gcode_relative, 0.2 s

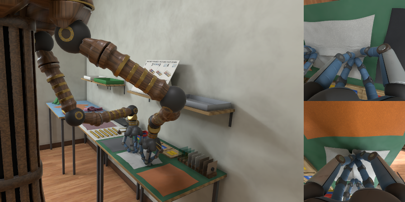R 593 -114 21, 3 21 -98, -61 78 15, 3, tips 0 -8 180, 18 3 179, 1 14 181, -13 2 181. L 614 62 21, -3 -21 -98, -62 77 -14, 30, tips 0 38 176, 11 1 181, -1 -11 180, -13 0 179. Base. Camera -210 -1042 627, 65 74 -17, 76 -65 5

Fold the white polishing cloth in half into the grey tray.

T1 G91 G1 X0.0 Y0.0 Z0.0 A0.0 B0.0 C0.0 S0.0
T1 M100 (thumb) 0.0 -1.4 0.0
T1 M100 (middle) -0.6 -3.1 2.2
T2 G91 G1 X0.0 Y0.0 Z0.0 A0.0 B0.0 C0.0 S27.1
T2 M100 (index) -3.2 -0.3 0.1
T2 M100 (middle) -0.1 3.6 2.8
T2 M100 (ring) 1.5 0.0 0.5
